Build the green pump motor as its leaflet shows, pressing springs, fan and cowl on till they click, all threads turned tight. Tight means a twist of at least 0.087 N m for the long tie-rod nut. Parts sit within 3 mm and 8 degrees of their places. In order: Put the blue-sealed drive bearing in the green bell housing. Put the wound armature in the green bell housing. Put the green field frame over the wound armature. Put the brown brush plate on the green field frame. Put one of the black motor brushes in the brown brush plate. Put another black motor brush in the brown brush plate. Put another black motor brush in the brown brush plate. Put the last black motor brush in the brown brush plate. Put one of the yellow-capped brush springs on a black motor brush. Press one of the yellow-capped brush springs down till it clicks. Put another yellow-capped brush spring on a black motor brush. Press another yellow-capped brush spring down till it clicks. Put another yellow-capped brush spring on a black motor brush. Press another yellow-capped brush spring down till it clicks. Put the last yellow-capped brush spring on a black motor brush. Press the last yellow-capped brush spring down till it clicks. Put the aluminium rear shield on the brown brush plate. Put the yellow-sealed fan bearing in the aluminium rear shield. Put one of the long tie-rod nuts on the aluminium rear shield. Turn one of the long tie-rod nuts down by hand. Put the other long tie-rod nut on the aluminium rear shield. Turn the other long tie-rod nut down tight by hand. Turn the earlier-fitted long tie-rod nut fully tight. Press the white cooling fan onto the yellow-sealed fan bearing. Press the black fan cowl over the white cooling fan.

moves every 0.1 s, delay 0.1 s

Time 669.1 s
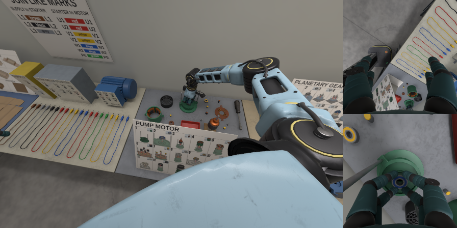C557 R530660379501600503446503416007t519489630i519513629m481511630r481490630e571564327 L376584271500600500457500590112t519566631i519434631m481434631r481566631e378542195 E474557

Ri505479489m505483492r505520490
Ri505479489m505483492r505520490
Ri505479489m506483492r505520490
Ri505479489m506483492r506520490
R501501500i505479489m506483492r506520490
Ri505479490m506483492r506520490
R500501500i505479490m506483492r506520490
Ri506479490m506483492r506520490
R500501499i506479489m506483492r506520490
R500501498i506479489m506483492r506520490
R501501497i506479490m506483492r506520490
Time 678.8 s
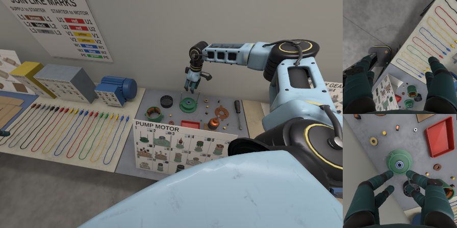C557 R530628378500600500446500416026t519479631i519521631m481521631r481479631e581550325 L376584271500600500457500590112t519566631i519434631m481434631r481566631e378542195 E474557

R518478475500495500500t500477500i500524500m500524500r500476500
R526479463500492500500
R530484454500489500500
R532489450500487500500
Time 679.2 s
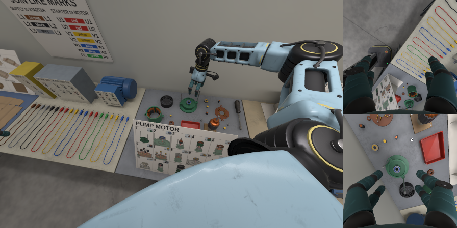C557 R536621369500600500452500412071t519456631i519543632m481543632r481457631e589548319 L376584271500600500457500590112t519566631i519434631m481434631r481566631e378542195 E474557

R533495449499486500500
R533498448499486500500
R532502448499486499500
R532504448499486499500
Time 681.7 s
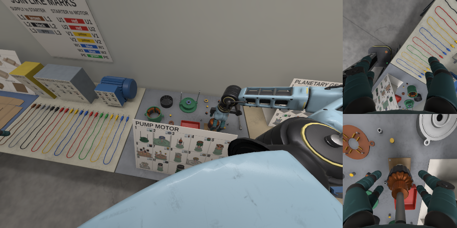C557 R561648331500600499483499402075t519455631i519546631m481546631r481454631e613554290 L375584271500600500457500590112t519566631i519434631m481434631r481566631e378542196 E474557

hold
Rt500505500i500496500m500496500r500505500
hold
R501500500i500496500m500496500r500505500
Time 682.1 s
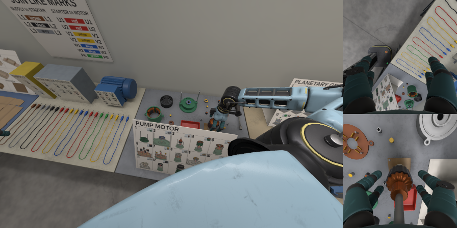C557 R561648331500600500483500402071t519457631i519544631m481544631r481456631e613554291 L375584271500600500457500590112t519566631i519434631m481434631r481566631e377542196 E474557

Rt500505500i500496500m500495500r500505500
Rt500505500i500496500r500505500
Rt500505500i500496500m500495500r500505500
Rt500505500i500496500m500495500r500505500
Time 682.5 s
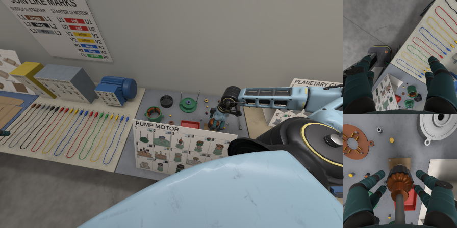C557 R561648331500600500483500402060t519463631i519540631m481539631r481462631e613554291 L375584271500600500457500590112t519566631i519434631m481434631r481566631e377542196 E474557

Rt500505500i500495500m500495500r500505500
Rt500505500i500495500m500495500r500505500
Rt500505500i500495500m500495500r500505500
Rt500505500i500495500m500495500r500505500
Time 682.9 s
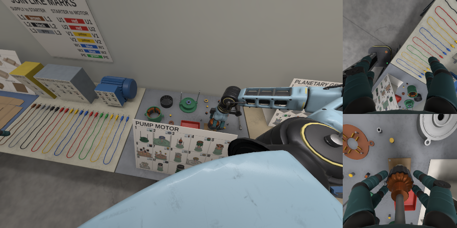C557 R561648331500600500483500402050t519469631i519535631m481534631r481467631e613554291 L375584271500600500457500590112t519566631i519434631m481434631r481566631e377542196 E474557

Rt500505500i500495500m500495500r500505500
Rt500500499i500495500m500495500r500500499
Rt500499500i500494500m500499500r500499500
Rt500502500i500499500r500502500
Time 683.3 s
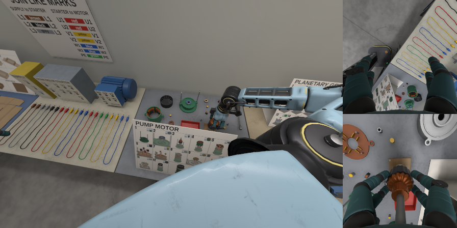C557 R561648331500600500483500402043t519471631i519530632m481531632r481469631e613554290 L375584271500600500457500590112t519566631i519434631m481434631r481566631e377542196 E474557

Rt500517496i500480494m500478494r500524494
Rt500530488i500461482m500459482r500543481
Rt500537481i500450468m500449468r500552468
R500497498t500530487i500456476m500454476r500545476
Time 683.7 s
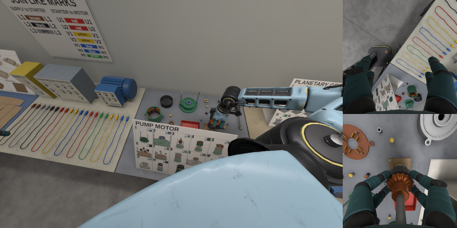C557 R561649331500600500483500402037t519475630i519527631m481529631r481472631e613554290 L375584271500600500457500590112t519566631i519434631m481434631r481566631e377542196 E474557

R500486498t499529487m500454475
R500472498t499530486i500454473m500453473r500546474
R499457500t499533483i500451468m500449468r500549469
R498450503
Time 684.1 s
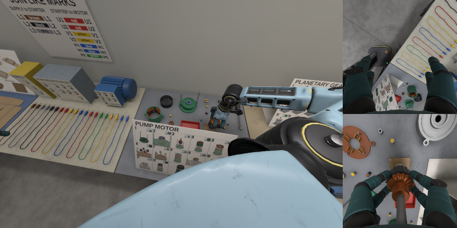C557 R561644331500600500483499402036t520475630i519527631m481529631r481473631e614554288 L375583271500600499457500590112t519566631i519434631m481434631r481566631e377542195 E474557

R491445514t499533484
R483450527500501499500
R474457541500502500500
R468466549500503500500
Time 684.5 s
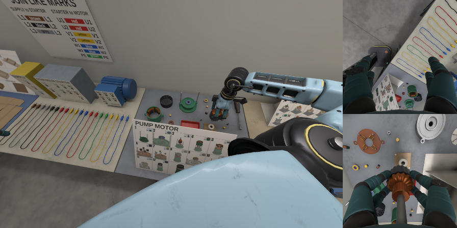C557 R558628337500600499482500402036t520475630i519527631m481529631r481473631e614553287 L375583271500600500457500590112t519566631i519434631m481434631r481566631e377542196 E474557

R464469551500503500500
R463471550501504500500
R463473549501504500500e461487547
R463474549501504500500e458486544
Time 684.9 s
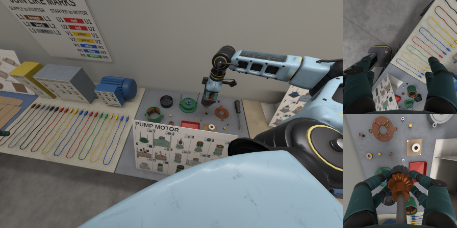C557 R547619354500600498478499402036t520475630i519527631m481529631r481473631e605551303 L375584271500600499457500590112t519566631i519434631m481434631r481566631e377542195 E474557

R463473549501504500500e454484541
R464474547
R470476540
R478480529502501501500
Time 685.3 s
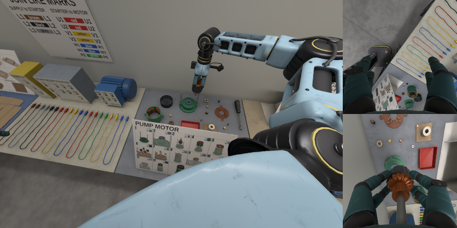C557 R534611371500600498474498403036t520475630i519527631m481529631r481473631e591546318 L376583270500600500457500590112t519566631i519434631m481434631r481566631e378542195 E474557

R488486516
hold
R500494500501500500500
hold
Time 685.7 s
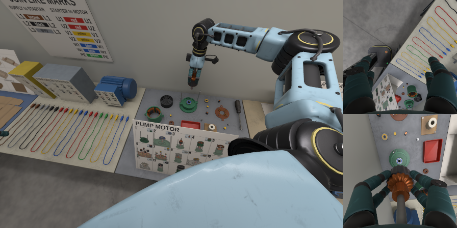C557 R530608378500600499473499404036t520475630i519527631m481529631r481473631e584544322 L376583270500600500457500590112t519566631i519434631m481434631r481566631e378542194 E474557

hold
hold
R501507499
R501520500
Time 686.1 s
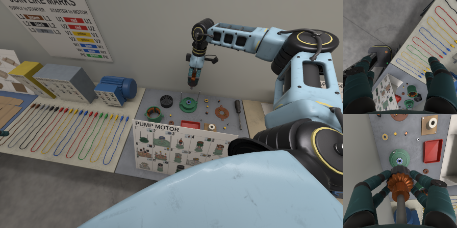C557 R530608378500600499473499404036t520475630i519527631m481529631r481473631e583544322 L376583270500600500457500590112t519566631i519434631m481434631r481566631e378542194 E474557

R502536499
R501546499
R501552498
R501553498
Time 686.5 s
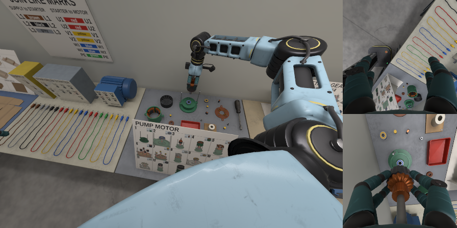C557 R530622378500600499474499404036t520475630i519527631m481529631r481473631e582548323 L376583270500600500457500590112t519566631i519434631m481434631r481566631e378542195 E474557

R500544498
R501534497
R500521497
R501513497i501451468m501449468r501549469
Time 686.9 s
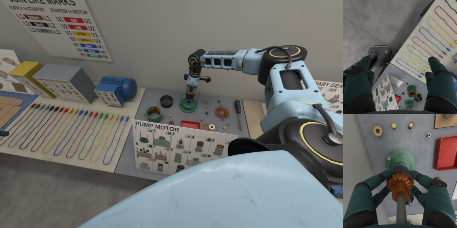C557 R531638378500600499473499404036t520475630i519527631m481529631r481473631e579554325 L376583270500600500457500590112t519566631i519434631m481434631r481566631e378542194 E474557

R500504498i501451468m501449468r501549469
Ri501451468m501450468r501549469
Ri501451468m501449468r501549469
Ri501451468m501449468r501549469
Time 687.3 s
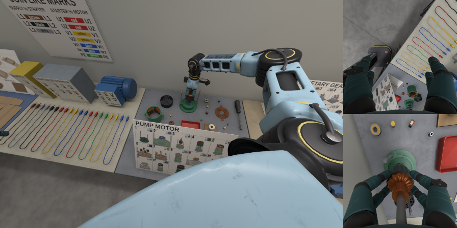C557 R531641378500600499473499404036t520475630i519527631m481529631r481473631e578556325 L376583270500600500457500590112t519566631i519434631m481434631r481566631e378542195 E474557

Rt498532485i501451468m501449468r501549469
Ri501451468m501449468r501549469
R500501498i501451468m501449468r502549469
R500510498i502451468m502449468r502549469
R500515498i502451468m502449468r502549469
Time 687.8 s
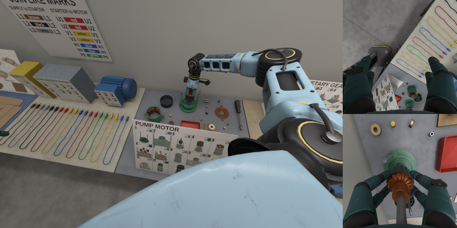C557 R531642378500600499473499404036t519475630i519527631m481529631r481473631e577556325 L376583270500600500457500590112t519566631i519434631m481434631r481566631e378542195 E474557

R501514498i502451468m502449468r502549469e490504504
R501508499i502451468m502449468r502549469e494502502
Ri502451468m502449468r502549469e495499502
Ri502451468m502449468r502549469
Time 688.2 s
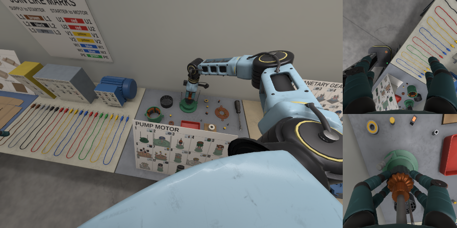C557 R531648378500600499473499404036t519475630i519527631m481529631r481473631e575559326 L376584270500600500457500590112t519566631i519434631m481434631r481566631e378542194 E474557

Ri502451468m502449468r502549469
Ri502451468m502449468r502549469
Ri502451468m502449468r502549469
R500502498t499525490i501460479m501459479r501540480
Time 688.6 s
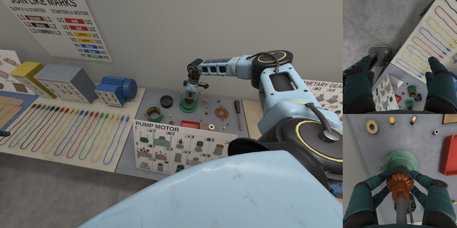C557 R531648379500600499473499404036t519475630i519527631m481529631r481473631e575558326 L376584271500600500457500590112t519566631i519434631m481434631r481566631e378542195 E474557

Rt500509498i501485496m501484496r501515496
Rt500499500i500501500m500501500r500499500
Rt500497500i500503500m500503500r500497500
Rt500496500i500505500m500505500r500496500
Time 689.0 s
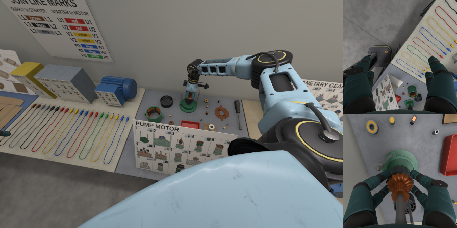C557 R530648379500600500473500404040t519473630i519529631m481530631r481470631e575559327 L375584271500600500457500590112t519566631i519434631m481434631r481566631e378542195 E474557

Rt499489500i500511500m500511500r500490500
R501500499t499487501i500511500m500509500r500489500
Rt499492501i500507500m500505500r500494500
Rt500498500i500502500m500501500
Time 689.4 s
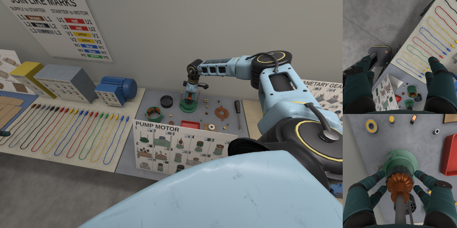C557 R531649379500600499473499404062t519461631i519539631m481539631r481461631e575559326 L376584271500600500457500590112t519566631i519434631m481434631r481566631e378542195 E474557

Rt500501500
R501498499
R500493499
R500486499
R500475499
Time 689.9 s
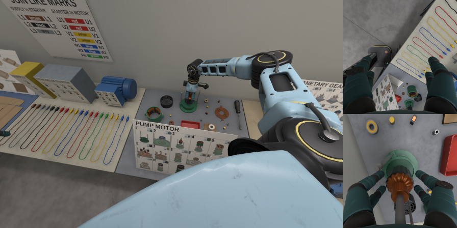C557 R531648379500600499473499404063t519461631i519540631m481540631r481460631e576558326 L376584271500600500457500590112t519566631i519434631m481434631r481566631e378542195 E474557

R501465499
R501456499
R501452499
R500455499
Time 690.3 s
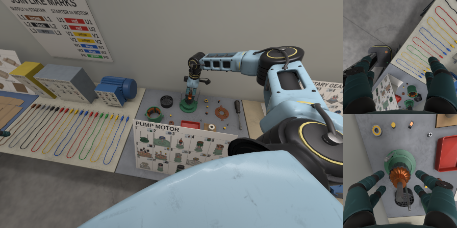C557 R531638379500600500473500404063t519461631i519540631m481540631r481460631e578554325 L376584271500600500457500590112t519566631i519434631m481434631r481566631e378542195 E474557

R500462499
R500476499
R501488499
hold
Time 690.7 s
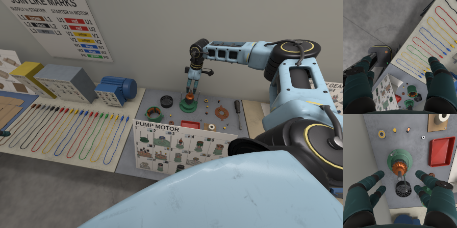C557 R530624379500600500473500404063t519461631i519540631m481540631r481460631e581550324 L376584271500600500457500590112t519566631i519434631m481434631r481566631e378542195 E474557

hold
hold
R490492494500499500500t500494500i500506500m500506500r500494500
R477486489500497500500t500482500i500518500m500518500r500482500
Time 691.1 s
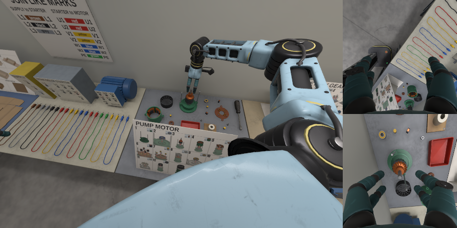C557 R531624379500600499473499404063t519461631i519540631m481540631r481460631e581550324 L376584271500600500457500590112t519566631i519434631m481434631r481566631e378542195 E474557

R459487482500494500500t500476500i500524500m500524500r500476500
R447494478500492500500
R439504476500490500500m500510499
R436513476500489500500e457503513
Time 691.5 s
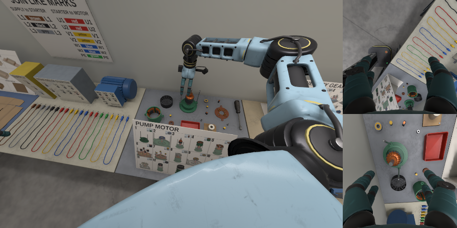C557 R519620374500600499479500402107t518438631i519561632m481561632r481439631e577549326 L375584271500600500457500590112t519566631i519434631m481434631r481566631e378542195 E474557

R437520476500488500500e454506512
R440525475500488501500e453509509
R442529475500488501500
R445533474501488501500
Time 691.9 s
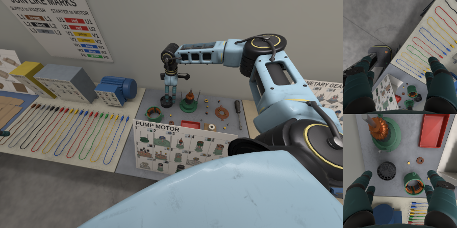C557 R498626366501600499492499400112t518435631i519564631m481564631r481436631e562550331 L376584271500600500457500590112t519566631i519434631m481434631r481566631e378542195 E474557

R449536473501489501500
R454538473501491501500
R464534476500493501500
R475528480500495501500
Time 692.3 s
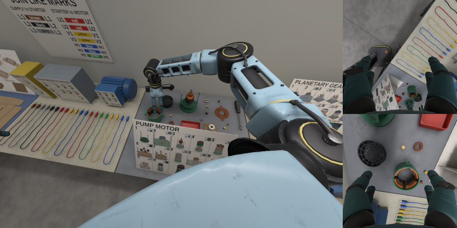C557 R479638358501600500506500400112t518436631i519564631m481564631r481436631e546556331 L376584271500600500457500590112t519566631i519434631m481434631r481566631e378542195 E474557

R487517488
hold
hold
hold
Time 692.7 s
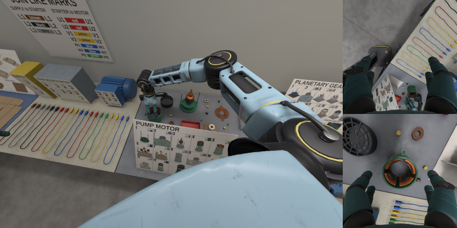C557 R472645353501600500510500401112t518436631i519564631m481564631r481436631e539561330 L376584271500600500457500590112t519566631i519434631m481434631r481566631e378542195 E474557

hold
hold
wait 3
R503499500
hold
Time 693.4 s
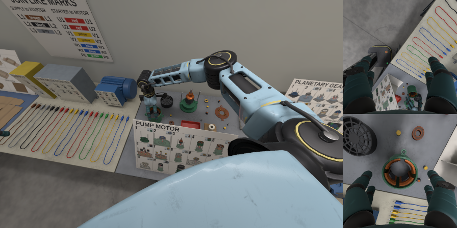C557 R472645353500600500510500400112t518436631i519564631m481564631r481436631e539561330 L376584271500600500457500590112t519566631i519434631m481434631r481566631e378542195 E474557

hold
hold
R501511498500499500500
R501523498500497500500
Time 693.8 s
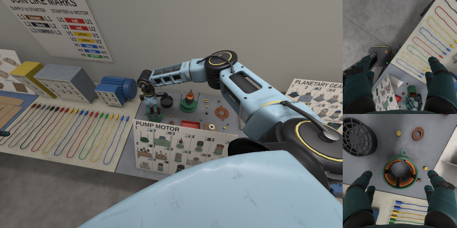C557 R472645353500600500510500400112t518436631i519564631m481564631r481436631e540561330 L376584271500600500457500590112t519566631i519434631m481434631r481566631e378542195 E474557

R502529498
R502527499
R502517499
R502509500
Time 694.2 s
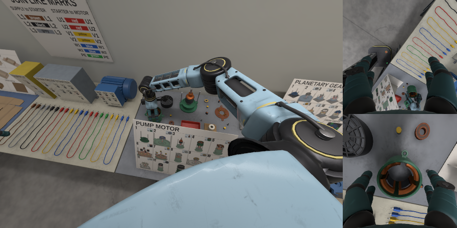C557 R472654353501600499512499401112t518436631i519564631m481564631r481436631e537565329 L376584271500600500457500590112t519566631i519434631m481434631r481566631e378542195 E474557

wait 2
R501499499
hold
Rt500505500i500495500m500495500r500506500
hold
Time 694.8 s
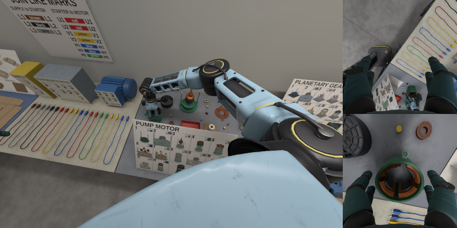C557 R472656353500600500512500401112t518436631i519564631m481564631r481436631e537567328 L376584271500600500457500590112t519566631i519434631m481434631r481566631e378542195 E474557

Rt500505500i500495500m500495500r500506500
Rt500505500i500495500m500495500r500505500
Rt500505500i500495500m500495500r500505500
Rt500505500i500495500m500495500r500505500
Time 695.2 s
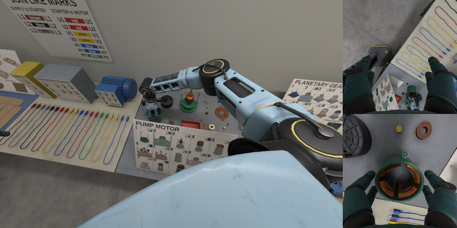C557 R472656353500600500512500401098t518443631i519557631m481557631r481443631e537567328 L376584271500600500457500590112t519566631i519434631m481434631r481566631e378542195 E474557

Rt500504500i500496500m500495500r500505500
Rt500504500i500496500m500495500r500505500
Rt500505500i500496500m500495500r500505500
Rt500505500i500496500m500495500r500501500
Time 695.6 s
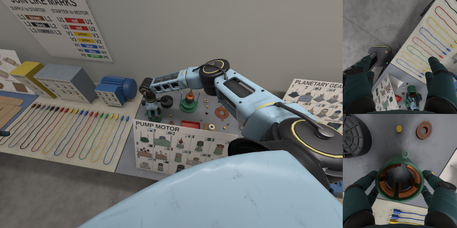C557 R472656353500600500512500401088t518448631i519552631m481551631r481448631e537567328 L376584271500600500457500590112t519566631i519434631m481434631r481566631e378542195 E474557

Rt500499500i500496500m500501500
Rt500514500i500478500m500477500r500524500
Rt500531498i500456494m500455493r500547493
Rt500543492i500440482m500439481r500562480
R502493499r500561480
R503481498
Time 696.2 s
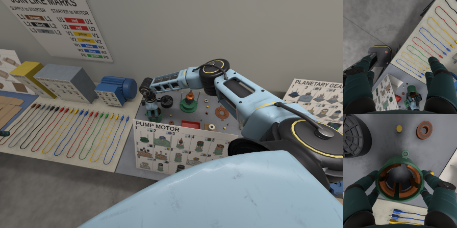C557 R472656353500600500512500401081t519452631i519549631m481548631r481451631e537567328 L376584271500600500457500590112t519566631i519434631m481434631r481566631e378542195 E474557

R508465499501499500500m500440480
R515447501501498501500i500440481
R524435503500497500500
R530433507500496500500
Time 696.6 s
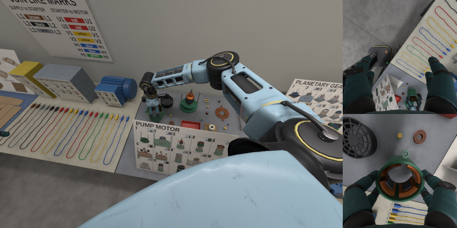C557 R476645352500600500514500401081t519452631i519549631m481549631r481452631e542561329 L376584270500600500457500590112t519566631i519434631m481434631r481566631e379542194 E474557

R535436511500495500500
R539442514499494500500
R543446515499494500500e539475497
R547451516500493500500e538479495
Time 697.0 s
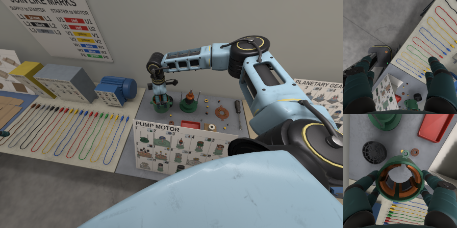C557 R487625356500600500520500402081t519452631i519549631m481549631r481452631e555551331 L376584270500600500457500590112t519566631i519434631m481434631r481566631e378542194 E474557

R551456517500494500500e540483492
R554462518500494500500e539488490
R557467520500494499500e538492488
R558474522500495499500e534493487
